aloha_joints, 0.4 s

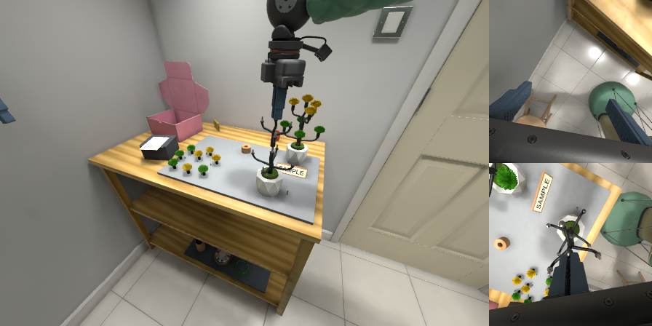R joints 145 35 -117 118 -48 79 143, 568 -73 281, 0 1 -100, -96 -26 -1, 3. L joints 20 110 -1 110 115 -102 18, 519 632 283, 0 0 -100, 0 -100 0, 110. Torso joints 444. Base. Head 1 35. Camera 145 5 421, 82 1 -57, 1 -100 0
[0.353, 1.919, -0.017, 1.914, 2.004, -1.774, 0.323, 1.00, 2.525, 0.614, -2.050, 2.068, -0.843, 1.372, 2.495, 0.03, 0.444, 0.000, 0.000, 0.000, 0.014, 0.603]

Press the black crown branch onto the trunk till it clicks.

[0.354, 1.919, -0.017, 1.914, 2.003, -1.774, 0.323, 1.00, 2.507, 0.614, -2.061, 2.089, -0.867, 1.345, 2.508, 0.00, 0.444, 0.000, 0.000, 0.000, 0.015, 0.603]
